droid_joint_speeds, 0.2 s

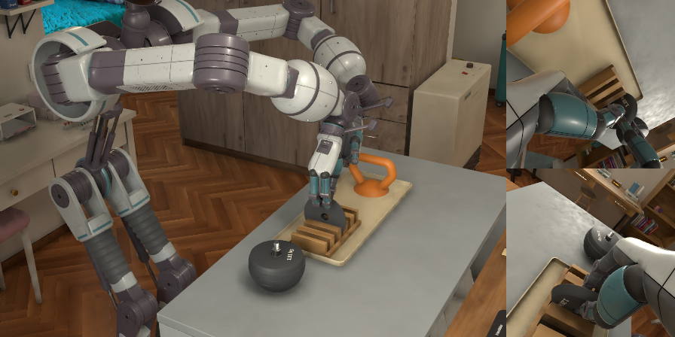R joints 127 2 -121 90 -80 97 -9, 653 66 116, 0 0 -100, 1 -100 0, 10, tips 21 40 153, 34 71 154, 10 70 154. L joints 105 73 -100 110 136 -50 100, 608 206 168, 1 -100 0, 0 0 100, 0, tips 78 -58 140, 30 -60 150, 7 -61 148. Torso joints 480. Base. Camera 1369 -1358 1004, -49 75 -45, 84 54 -3

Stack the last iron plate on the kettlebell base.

[0.04, 0.01, 0.03, 0.03, 0.02, 0.03, 0.00, 1.00, 0.000, 0.000, 0.000, 0.000, 0.000, 0.000, 0.000, 0.000, 0.000, 0.00, 0.01, 0.00, 0.01, 0.00, 0.00, 0.00, 1.00, 0.009, -0.003, -0.006, 0.000, 0.000, 0.000, 0.000, 0.000, 0.000, 0.000, 0.000, 0.000, 0.00]
